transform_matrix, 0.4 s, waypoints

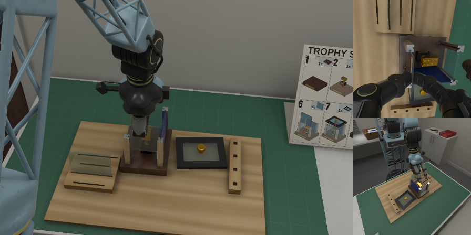R 641 -13 190, 16 3 -99, 97 17 16, 0, tips 0 -11 174, 30 95 176, 0 8 177, -30 95 176. Camera -83 -277 963, 70 17 -70, 27 -96 3
matrix: -0.175 0.972 0.155 0.641 0.985 0.171 0.035 -0.013 0.007 0.159 -0.987 0.190; gripper: 0.000; thumb: 0.000 -0.011 0.174; index: 0.030 0.095 0.176; middle: 0.000 0.008 0.177; ring: -0.030 0.095 0.176

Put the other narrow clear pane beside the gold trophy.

matrix: -0.174 0.959 0.222 0.640 0.985 0.169 0.045 -0.012 0.006 0.227 -0.974 0.142; thumb: 0.000 0.014 0.160; middle: 0.000 -0.032 0.150; ring: -0.030 0.094 0.176
